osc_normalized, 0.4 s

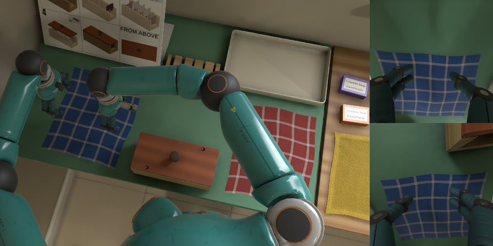R 510 50 70, 0 0 -100, -81 59 0, 72, tips 0 -45 145, 12 44 147, -12 44 147. L 615 203 73, 1 0 -100, 81 -58 1, 71, tips 0 45 145, 12 -44 147, -12 -43 147. Base. Camera 86 -32 1121, 30 -9 -95, -32 -95 -1

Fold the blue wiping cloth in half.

[-0.011, 0.005, -0.057, -0.001, 0.001, 0.015, -0.15, 0.000, 0.000, 0.000, 0.000, 0.000, 0.000, 0.000, 0.000, 0.000, -0.011, 0.003, -0.056, 0.000, 0.000, 0.000, -0.13, 0.000, 0.000, 0.000, 0.000, 0.000, 0.000, 0.000, 0.000, 0.000, 0.000, 0.000, 0.000]
